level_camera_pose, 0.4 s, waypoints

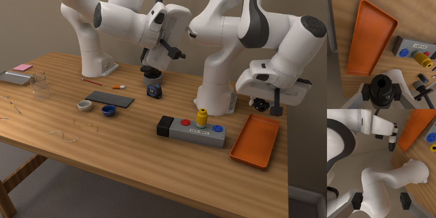R 74 256 769, 91 37 21, -38 92 5, 64. L 314 421 688, -18 95 25, -98 -20 7, 37. Camera 596, 0 54 84, 100 0 0
R519564442591537521462592505064 L579605422482595525402480507037

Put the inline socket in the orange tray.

L586630429505597524403499524000
